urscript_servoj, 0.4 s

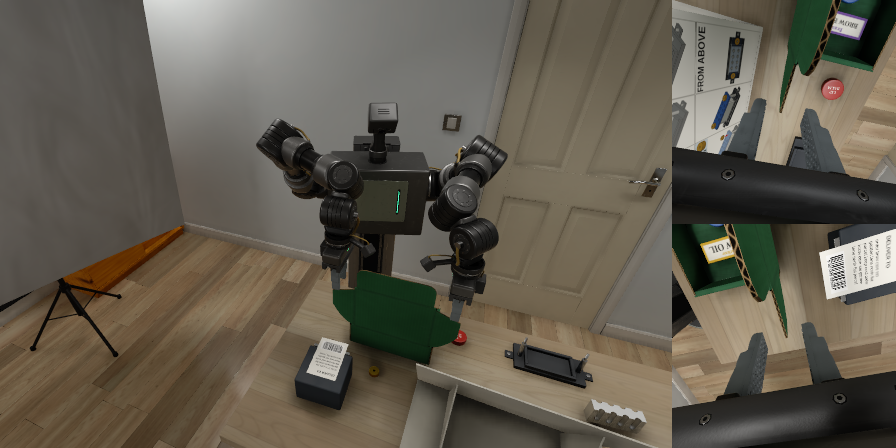R joints 135 6 -124 85 -67 47 -88, 546 -109 234, 0 0 -100, 95 -30 0, 35. L joints 131 1 -144 61 -64 60 -143, 634 177 233, 0 0 -100, -95 30 0, 35. Torso joints 691. Base. Camera 1244 -62 871, -83 -6 -55, -7 100 -1
servoj([2.3628, 0.1102, -2.1643, 1.4832, -1.1702, 0.8199, -1.5389]) # right
rq_move(175) # right
servoj([2.2841, 0.0101, -2.5181, 1.0701, -1.1131, 1.0441, -2.4989]) # left
rq_move(174) # left
set_torso([0.691])
set_base([0.000, 0.000, 0.0000])

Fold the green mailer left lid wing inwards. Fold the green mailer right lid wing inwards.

servoj([2.3150, 0.1293, -2.1494, 1.5283, -1.1458, 0.7523, -1.4961]) # right
servoj([2.2451, 0.0431, -2.4695, 1.1185, -1.0970, 0.9591, -2.4564]) # left
set_base([0.000, 0.000, 0.0002])
